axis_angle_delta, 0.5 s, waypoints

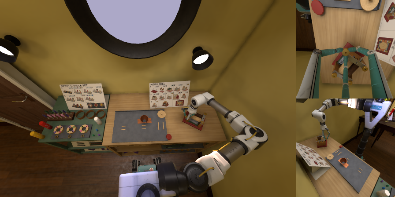R 473 -409 158, 1 1 -100, 87 -49 1, 20, tips 0 -16 198, 14 9 199, -14 8 199. Base. Camera 45 -17 1185, 54 -4 -84, -8 -100 -1

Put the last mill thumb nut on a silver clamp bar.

position: 1.1 -4.5 -0.9; rotation: -0.05 -0.04 1.00 9.5; gripper: 0.5; thumb: 0.0 1.2 -0.4; index: -1.8 -1.2 -0.8; middle: 1.7 -1.0 -0.7
base: 0.0 0.0 0.0
